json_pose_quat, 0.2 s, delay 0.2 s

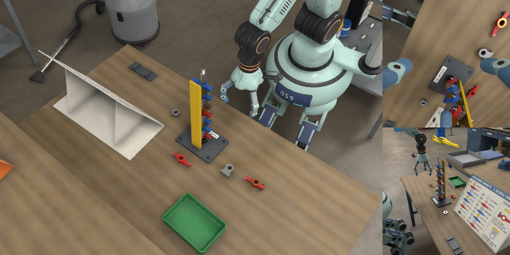R 322 -84 232, 1 0 -100, 99 -12 1, 97, tips 0 -57 147, 49 28 147, -49 28 146. Base. Camera 1076 217 1171, -49 -33 -80, -53 85 -2
{"arm": {"position": [0.322, -0.084, 0.232], "rotation": [0.003, 0.749, 0.662, 0.005], "gripper": 0.097, "thumb": [0.000, -0.057, 0.147], "index": [0.049, 0.028, 0.147], "middle": [-0.049, 0.028, 0.146]}, "base": [0.000, 0.000, 0.000]}

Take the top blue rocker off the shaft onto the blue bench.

{"arm": {"position": [0.272, -0.103, 0.313], "rotation": [0.000, 0.749, 0.662, 0.001], "gripper": 0.098, "thumb": [0.000, -0.056, 0.146], "middle": [-0.049, 0.029, 0.146]}}
